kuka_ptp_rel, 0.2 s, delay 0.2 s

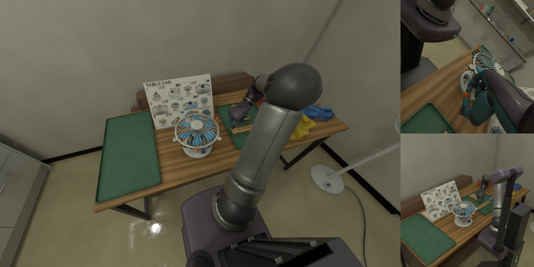R joints 44 31 9 88 19 93 -146, 401 -187 171, 0 3 -100, -27 96 3, 4, tips 18 33 107, 19 59 108, 7 45 63, -10 43 56, -22 42 50. Torso joints 629. Base. Camera 13 130 708, 59 -18 -79, -30 -95 0

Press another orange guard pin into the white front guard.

PTP_REL {A1 -2.81, A2 -3.30, A3 2.84, A4 4.12, A5 -1.92, A6 -0.07, A7 -2.20}
GRIP(0.0)
